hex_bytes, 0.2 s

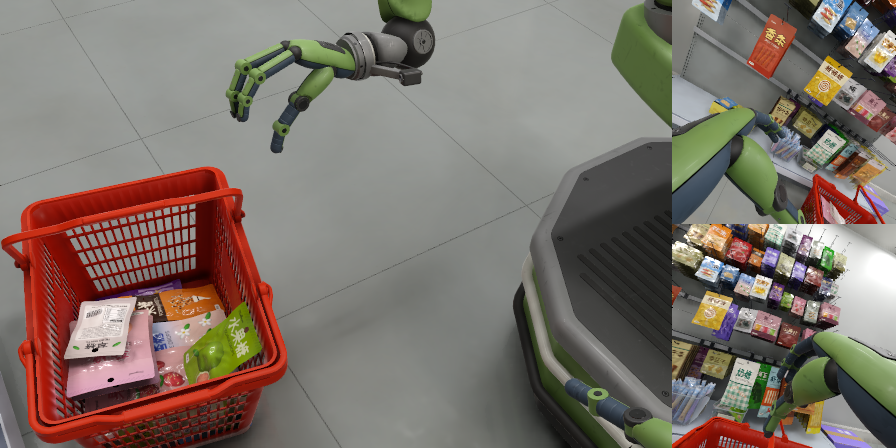R -94 590 761, -63 54 -56, -58 -81 -12, 58, tips 15 1 145, 23 74 144, 6 74 144. L 168 545 294, -75 40 53, 61 10 78, 118, tips 15 27 141, 23 -110 144, 6 -110 144. Camera 1040, 0 71 70, 100 0 0

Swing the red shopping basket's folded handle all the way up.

8EB7F699087E7245579768008448127F37A37E68007C97F3800800800800800800000800800800800800800800800800
